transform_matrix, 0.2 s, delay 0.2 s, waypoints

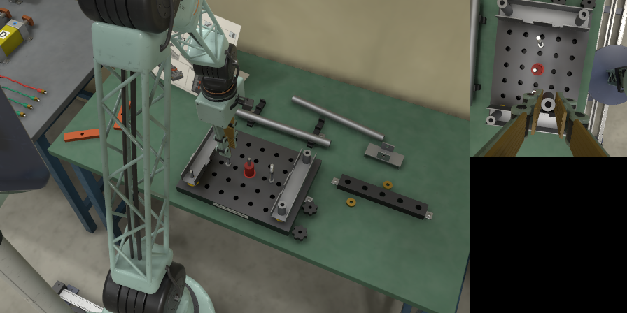R 509 -111 202, 0 -3 -100, -95 32 -1, 23. Base. Camera -335 -282 1368, 57 10 -82, 12 -99 -4
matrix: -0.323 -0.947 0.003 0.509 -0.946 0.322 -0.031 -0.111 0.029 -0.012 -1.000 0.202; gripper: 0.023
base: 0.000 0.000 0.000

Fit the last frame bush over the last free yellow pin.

matrix: -0.329 -0.944 -0.004 0.489 -0.944 0.329 -0.002 -0.023 0.003 0.003 -1.000 0.172; gripper: 0.013
